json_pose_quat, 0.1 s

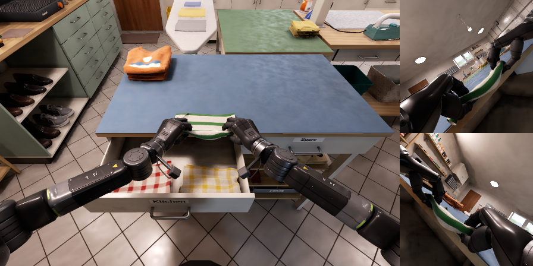R 552 -100 878, 62 37 -70, 60 36 72, 3, tips 17 42 122, 21 60 125, 4 60 124, -13 57 122, -27 58 109. L 553 46 877, 62 -37 -69, -59 36 -72, 6, tips 15 -38 123, 21 -60 125, 4 -58 125, -13 -54 121, -28 -55 109. Base. Head 0 46. Camera 90 0 1386, 67 0 -74, 0 -100 0
{"right": {"position": [0.552, -0.100, 0.878], "rotation": [0.192, 0.454, 0.802, 0.338], "gripper": 0.003, "thumb": [0.017, 0.042, 0.122], "index": [0.021, 0.060, 0.125], "middle": [0.004, 0.060, 0.124], "ring": [-0.013, 0.057, 0.122], "little": [-0.027, 0.058, 0.109]}, "left": {"position": [0.553, 0.046, 0.877], "rotation": [0.194, -0.451, 0.802, -0.340], "gripper": 0.006, "thumb": [0.015, -0.038, 0.123], "index": [0.021, -0.060, 0.125], "middle": [0.004, -0.058, 0.125], "ring": [-0.013, -0.054, 0.121], "little": [-0.028, -0.055, 0.109]}, "base": [0.000, 0.000, 0.000], "head": [-0.001, 0.799]}

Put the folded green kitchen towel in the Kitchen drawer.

{"right": {"position": [0.553, -0.101, 0.885], "rotation": [0.193, 0.454, 0.802, 0.337], "gripper": 0.000, "thumb": [0.017, 0.049, 0.119], "index": [0.021, 0.052, 0.122], "middle": [0.004, 0.059, 0.124], "ring": [-0.012, 0.056, 0.122]}, "left": {"position": [0.554, 0.046, 0.885], "rotation": [0.194, -0.452, 0.803, -0.338], "gripper": 0.000, "thumb": [0.017, -0.052, 0.118], "index": [0.020, -0.050, 0.122], "middle": [0.004, -0.053, 0.123], "ring": [-0.013, -0.054, 0.122]}}
